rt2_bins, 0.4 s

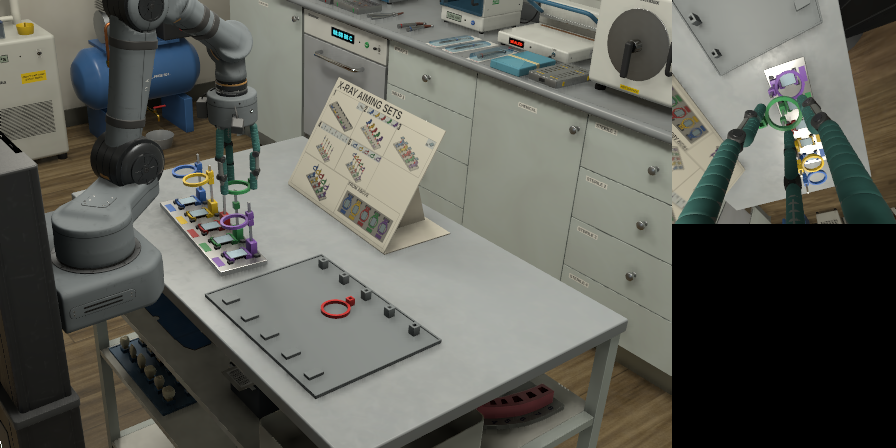R 429 144 178, 1 -1 -100, -95 -30 0, 57. Base. Camera -405 -1285 951, 54 70 -47, 80 -60 2

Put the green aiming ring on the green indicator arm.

0 126 144 120 128 129 127 153 128 128 128
